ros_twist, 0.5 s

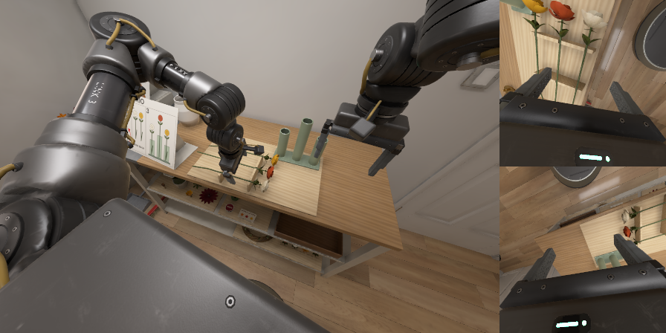R 456 -32 367, 0 0 -100, 0 100 0, 110. L 457 265 183, 29 4 -95, -95 -13 -30, 110. Camera 119 37 648, 58 31 -75, 47 -88 0

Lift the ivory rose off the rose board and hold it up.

right_twist: {linear: {x: 0.012, y: 0.000, z: -0.041}, angular: {x: 0.23, y: -0.15, z: -0.24}}
right_gripper: {position: 0.070}
left_twist: {linear: {x: 0.025, y: 0.003, z: -0.081}, angular: {x: 0.00, y: 0.00, z: 0.00}}
left_gripper: {position: 0.071}
